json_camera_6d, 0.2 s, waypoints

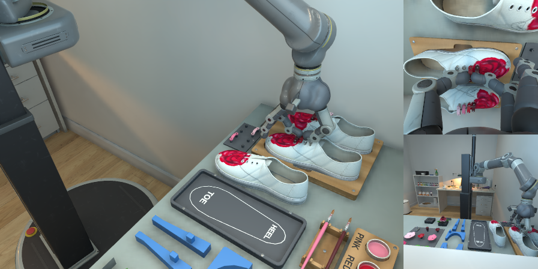R 263 5 863, 12 80 59, -79 -28 55, 1, tips 0 -14 158, 30 96 176, 0 10 160, -30 104 172. Base. Camera 645, -5 -77 -63
{"arm": {"position": [0.263, 0.005, 0.863], "rotation": [-0.602, 0.528, -0.599, -0.789, -0.281, 0.546], "gripper": 0.001, "thumb": [0.000, -0.014, 0.158], "index": [0.030, 0.096, 0.176], "middle": [0.000, 0.010, 0.160], "ring": [-0.030, 0.104, 0.172]}, "base": [0.000, 0.000, 0.000]}

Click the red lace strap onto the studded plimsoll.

{"arm": {"position": [0.263, 0.013, 0.869], "rotation": [-0.602, 0.528, -0.599, -0.789, -0.283, 0.545], "gripper": 0.000, "thumb": [0.000, -0.003, 0.151], "index": [0.030, 0.095, 0.176], "middle": [0.000, -0.006, 0.150], "ring": [-0.030, 0.100, 0.174]}, "base": [0.000, 0.000, -0.001]}
